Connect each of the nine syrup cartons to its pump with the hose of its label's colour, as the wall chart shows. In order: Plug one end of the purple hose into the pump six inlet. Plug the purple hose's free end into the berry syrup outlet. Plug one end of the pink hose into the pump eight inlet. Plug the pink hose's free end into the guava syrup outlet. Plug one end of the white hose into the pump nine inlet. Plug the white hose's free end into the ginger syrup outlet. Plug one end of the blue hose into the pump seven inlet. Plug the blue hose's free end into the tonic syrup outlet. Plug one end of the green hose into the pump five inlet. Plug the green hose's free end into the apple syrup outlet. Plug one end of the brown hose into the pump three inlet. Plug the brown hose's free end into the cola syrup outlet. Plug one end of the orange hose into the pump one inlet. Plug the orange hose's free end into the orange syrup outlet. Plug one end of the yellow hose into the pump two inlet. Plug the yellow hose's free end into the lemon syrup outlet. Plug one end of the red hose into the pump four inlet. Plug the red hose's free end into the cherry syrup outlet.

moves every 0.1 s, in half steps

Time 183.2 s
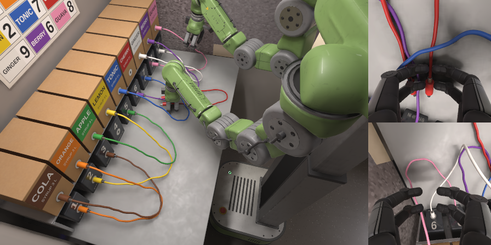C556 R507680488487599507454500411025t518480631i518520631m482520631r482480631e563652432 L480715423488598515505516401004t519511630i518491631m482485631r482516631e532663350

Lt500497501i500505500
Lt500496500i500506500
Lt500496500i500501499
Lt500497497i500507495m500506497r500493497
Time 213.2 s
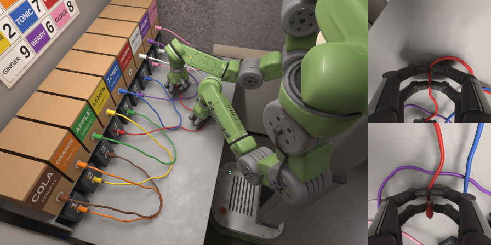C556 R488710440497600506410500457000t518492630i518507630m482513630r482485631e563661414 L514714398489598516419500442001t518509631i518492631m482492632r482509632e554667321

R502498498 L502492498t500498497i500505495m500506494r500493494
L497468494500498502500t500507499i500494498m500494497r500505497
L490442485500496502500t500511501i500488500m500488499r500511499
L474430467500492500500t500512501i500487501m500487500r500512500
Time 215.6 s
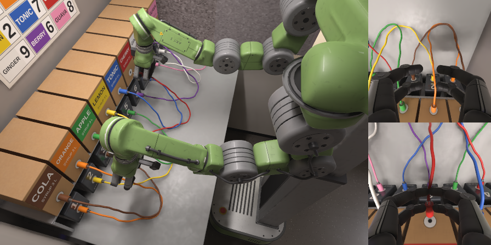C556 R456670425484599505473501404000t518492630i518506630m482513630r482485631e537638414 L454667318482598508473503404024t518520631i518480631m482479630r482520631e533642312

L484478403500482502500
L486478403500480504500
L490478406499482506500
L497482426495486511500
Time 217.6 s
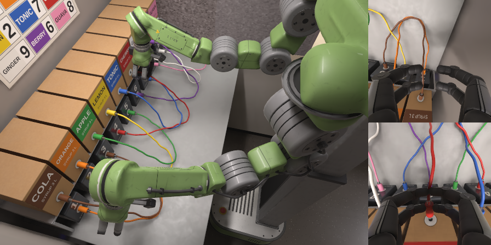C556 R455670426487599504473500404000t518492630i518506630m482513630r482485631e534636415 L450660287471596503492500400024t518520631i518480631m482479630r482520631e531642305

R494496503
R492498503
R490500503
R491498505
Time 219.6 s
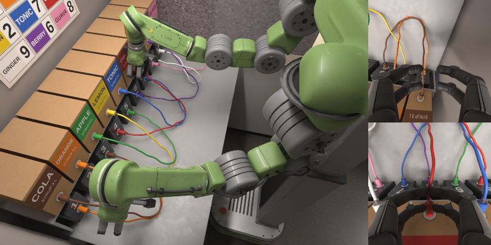C556 R450669427488599504473500404001t518490630i518507630m482513630r482485631e530634415 L450660287471596503492500400024t518520631i518480631m482479630r482520631e531642305

R528476497t500488501i500514501m500508501r500495500
R549458490500502502500t500489501i500515501m500508501r500493500
R576464480502504504500t500496501i500507501m500505501r500496501
R592476480502506504500i500502500m500501500
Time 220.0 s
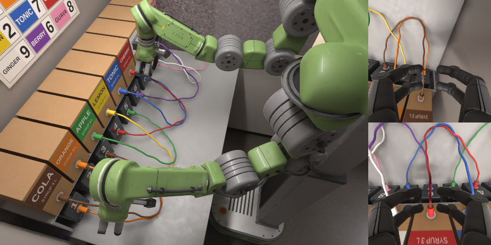C556 R462663424485599505471501404026t518479631i518521631m482521630r482480631e538634414 L450660287471596503492500400024t518520631i518480631m482479630r482520631e531642305

R581472506500506502500t500501500i500499500
R558464541500506502500
R543476573500506502500
R538494596500506502500
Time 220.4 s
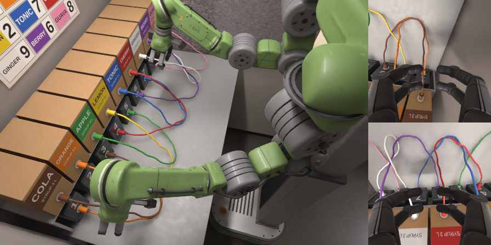C556 R473657431482598506467500405025t518480630i518520630m482520630r482480631e550634415 L450660287471596503492500400024t518520631i518480631m482479630r482520631e531642305

R539500604502506502500
R539500604502506504500
R541498602502506504500
R541498600502508504500
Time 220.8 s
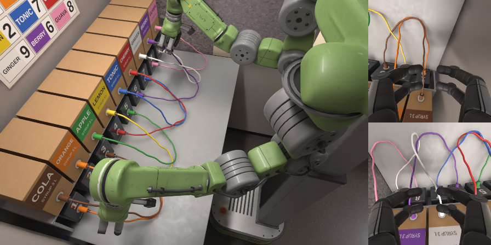C556 R481658454480598508463500407025t518480630i518520630m482520630r482480631e555636422 L450660287471596503492500400024t518520631i518480631m482479630r482520631e531642305

R539498600502508504500
R539500602502506504500
R543500599505506505500
R550502595505506505500
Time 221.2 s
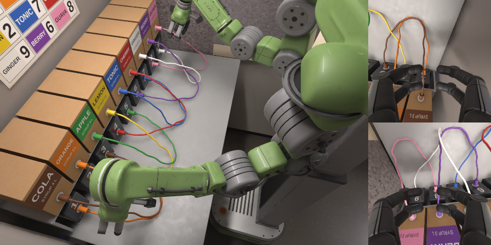C556 R491658478476597511458500409025t518480630i518520630m482520630r482480631e557637430 L450660287471596503492500400024t518520631i518480631m482479630r482520631e531642305

R564506579503508506500
R574508559503508506500
R568508528
R553506502504504501500
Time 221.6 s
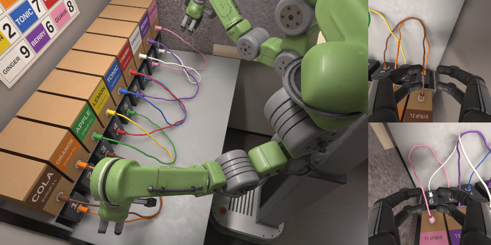C556 R505659489473596513455499411025t518480630i518520630m482520630r482480631e564640432 L450660288471596502492500400024t518520631i518480631m482479630r482520631e531642305

R527504493
R509502495
R502500500
hold
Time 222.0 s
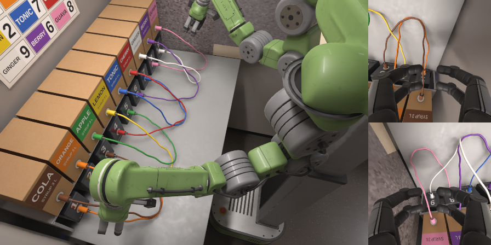C556 R507660488474595514454500411025t518480630i518520630m482520630r482480631e566641430 L450660287471596503492500400024t518520631i518480631m482479630r482520631e531642305

hold
hold
hold
hold
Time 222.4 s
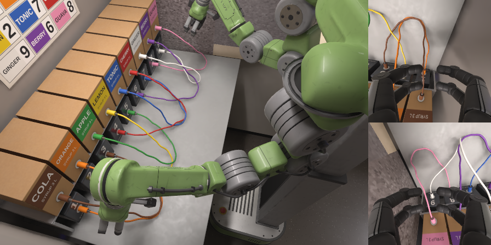C556 R507660488474595514454500411025t518480630i518520630m482520630r482480631e566641430 L450660287471596502492500400024t518520631i518480631m482479630r482520631e531642305

hold
hold
hold
hold
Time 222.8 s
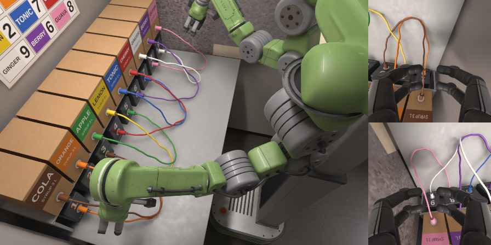C556 R507660488474595514454500411025t518480630i518520630m482520630r482480631e566641430 L450660287471596502492500400024t518520631i518480631m482479630r482520631e531642305

hold
hold
hold
hold
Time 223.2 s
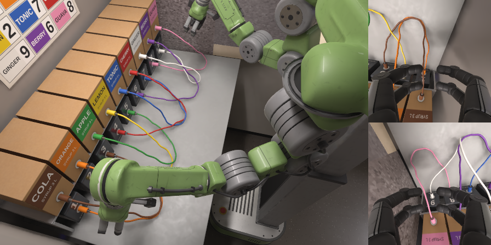C556 R507660488474595514454500411025t518480630i518520630m482520630r482480631e566641430 L450660287471596502492500400024t518520631i518480631m482479630r482520631e531642305

done
